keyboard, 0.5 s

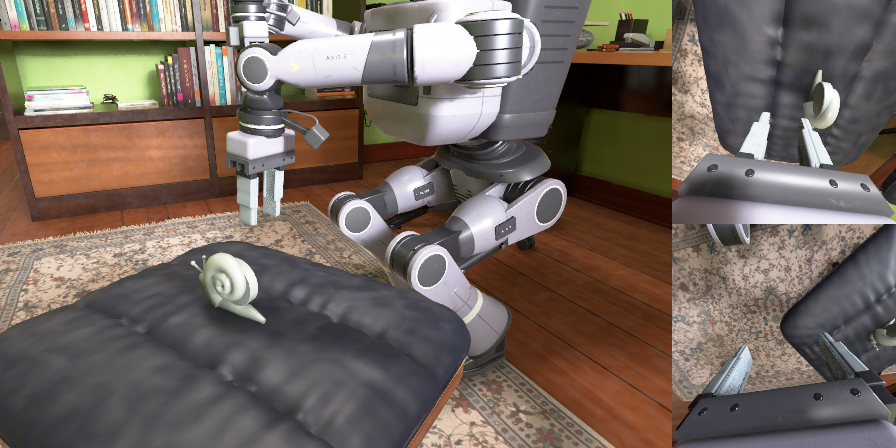R -170 79 990, 0 100 0, 41 0 -91, 94. L -117 235 663, -9 99 5, -58 -1 -81, 40. Camera 806, 0 36 93, 100 0 0

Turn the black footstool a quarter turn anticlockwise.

L> d63 f40 w83 k2 e4 l2 x39
